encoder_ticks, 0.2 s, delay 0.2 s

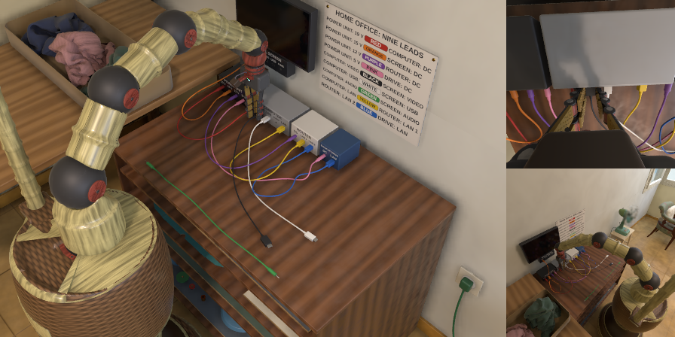R joints -14 46 25 57 0 52 14, 749 177 742, -1 -1 -100, -1 -100 1, 20. Torso joints 131. Base. Camera -301 -990 2063, 46 53 -71, 73 -68 -2
1890,2572,2335,2697,2045,2636,2212,20,131,0,0,2048

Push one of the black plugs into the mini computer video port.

1890,2572,2335,2697,2044,2637,2213,35,131,0,0,2048
